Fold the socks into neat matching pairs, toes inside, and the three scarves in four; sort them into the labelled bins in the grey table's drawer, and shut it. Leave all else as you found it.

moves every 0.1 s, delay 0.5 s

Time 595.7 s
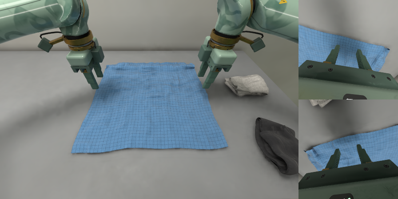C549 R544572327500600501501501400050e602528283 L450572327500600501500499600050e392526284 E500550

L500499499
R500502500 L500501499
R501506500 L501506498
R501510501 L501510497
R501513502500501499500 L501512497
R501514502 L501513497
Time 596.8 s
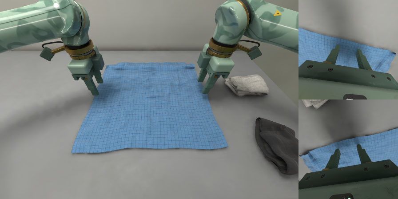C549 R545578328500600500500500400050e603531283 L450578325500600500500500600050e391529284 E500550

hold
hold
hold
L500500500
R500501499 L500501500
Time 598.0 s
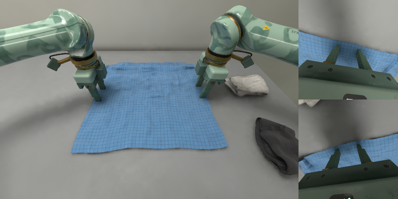C549 R545584328500600500500500400050e603534283 L451584325500600500500500600050e391532284 E500550

L500503499
R500503500499500500493 L500503499500500500493
hold
hold
hold
R500503499500500500496 L500502500500500500496
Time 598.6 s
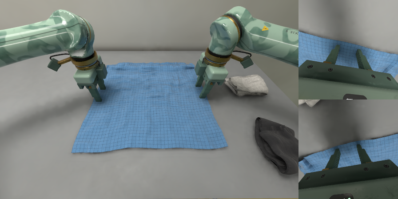C549 R545585328500600500500500400050e603534284 L451584325500600500500500600050e391532284 E500550

hold
L500503500
hold
R500503499499500500495 L500503500500500500494
hold
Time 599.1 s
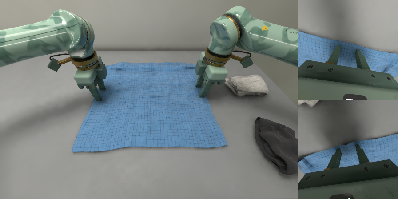C549 R545584329501600500500500400040e603534284 L451584325500600500500500600040e391532284 E500550

hold
hold
R501504499500500500494 L500503500500500500495
hold
R500503500
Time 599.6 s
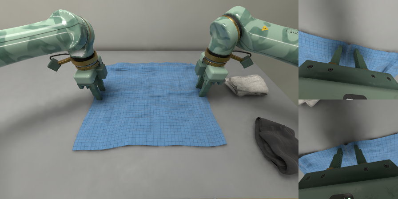C549 R545585329501600500500500400035e603534284 L451584325500600500500500600034e391532285 E500550

hold
R500503500499500500496 L500503500500500500495
hold
hold
hold
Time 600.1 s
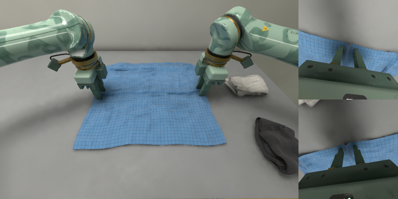C549 R545585328501600500500500400029e603534284 L451584325500600500500500600030e391532285 E500550

R501504499500500501495 L500503500500501500494
hold
L500503499500500500500
R500503500
R500503500499500499495 L499503500500500500496
hold
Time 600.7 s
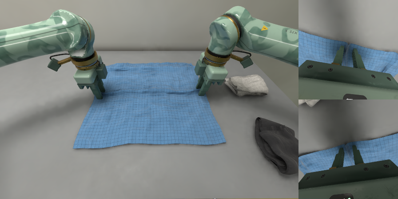C549 R545585329501600500500500400021e603534284 L451584325500600500500500600020e391532285 E500550

hold
R501504499
R501504499500500500494 L500503500500500500494
hold
R500503500
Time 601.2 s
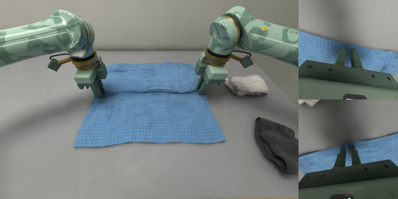C549 R545585329501600500500500400017e602534284 L451584325500600500500500600016e391532284 E500550

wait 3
R500503500499500501494 L500503500500500500494
R500503500499500501494 L500503500500500500494
R500503500500500500500
hold
hold
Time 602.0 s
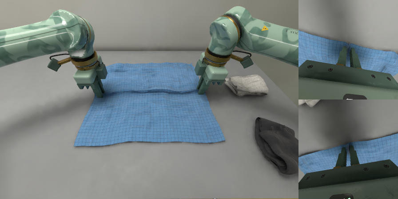C549 R545585329501600500500500400011e603534284 L451584325500600500500500600011e391533284 E500550

hold
hold
hold
hold
hold
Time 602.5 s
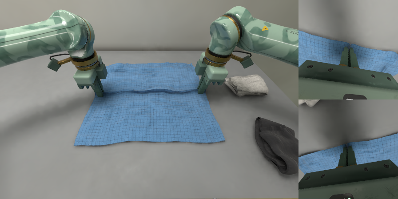C549 R545585329500600500500500400003e603534284 L451584325500600500500500600003e391533284 E500550

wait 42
R500498499 L500497501
R500491498 L500491502
R500484497 L500485502500500499495
R500480495 L500481501
R500480496 L500480501
R500478498500500501500 L500479501
R499476499 L500477501
R499475499 L500475501
R500474500501500500500 L500474501501500500500
R500473501 L500473501
